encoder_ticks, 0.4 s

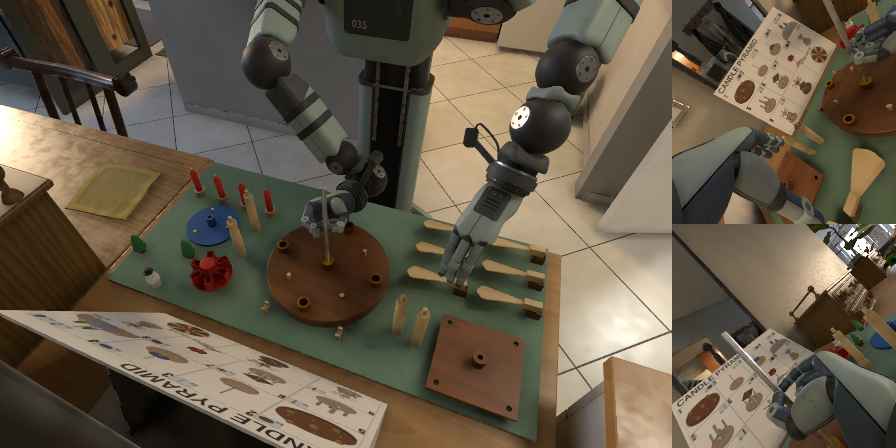R joints 80 -10 44 76 -12 106 34, 576 59 134, 90 41 14, 40 -91 6, 0, tips 15 31 90, 16 45 91, 5 38 52, -8 36 47. L joints 139 36 12 102 10 -6 -48, 561 280 162, 0 1 -100, -94 34 0, 81, tips 13 10 103, 18 -89 104, 3 -89 105, -11 -90 102. Torso joints 728. Base. Camera 968 244 646, -61 -25 -75, -36 93 -2
2957,1935,2550,2912,1912,3251,2441,0,15,31,90,16,45,91,5,38,52,-8,36,47,3635,2453,2184,3208,2162,1975,1498,81,13,10,103,18,-89,104,3,-89,105,-11,-90,102,728,0,0,2048

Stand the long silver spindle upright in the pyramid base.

2952,1933,2548,2904,1912,3247,2442,0,15,40,86,19,33,83,5,38,52,-8,36,47,3633,2452,2184,3206,2161,1974,1498,81,13,10,103,18,-89,104,3,-89,105,-11,-90,102,728,0,0,2048
